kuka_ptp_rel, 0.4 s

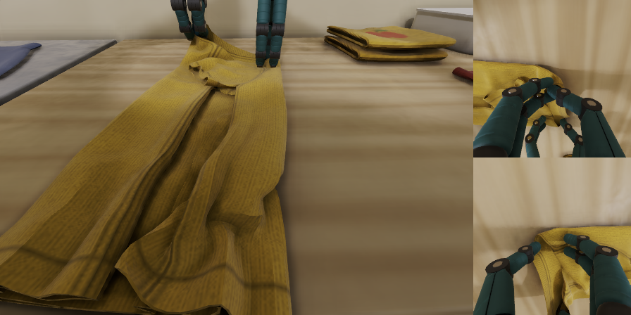R joints 107 38 -69 73 88 -93 -116, 578 -54 801, -7 1 -100, -99 12 7, 35, tips 0 -26 145, 12 26 146, -12 26 147. L joints 115 45 -78 79 -86 87 53, 582 69 839, 0 -1 -100, 99 -11 0, 0, tips 0 1 140, 12 -6 145, -12 0 143. Torso joints 364. Base. Head 0 40. Camera 178 0 895, 76 0 -64, 0 -100 0

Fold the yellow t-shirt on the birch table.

R: PTP_REL {A1 -0.52, A2 0.14, A3 -0.09, A4 0.65, A5 -0.28, A6 0.36, A7 0.36}
R: GRIP(17.4)
R: SET_thumb({thumb_x 0.0, thumb_y 13.4, thumb_z -3.7})
R: SET_index({index_x 0.0, index_y -8.8, index_z -2.7})
R: SET_middle({middle_x 0.0, middle_y -10.7, middle_z -2.9})
L: PTP_REL {A1 0.00, A2 -0.03, A3 0.00, A4 -0.07, A5 0.00, A6 0.00, A7 -0.04}
